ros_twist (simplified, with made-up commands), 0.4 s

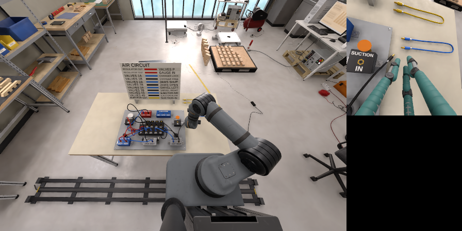R 545 6 63, 55 -14 -82, 63 -58 52, 25. Base. Head 0 57. Camera 10 169 969, 54 0 -84, 0 -100 0

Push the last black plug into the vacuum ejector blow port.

twist: {linear: {x: 0.001, y: 0.000, z: -0.010}, angular: {x: 0.00, y: 0.00, z: 0.00}}
gripper: {position: 0.025}
cmd_vel: {linear: {x: 0.000, y: 0.000}, angular: {z: 0.000}}
head: {pan: 0.00, tilt: 0.00}
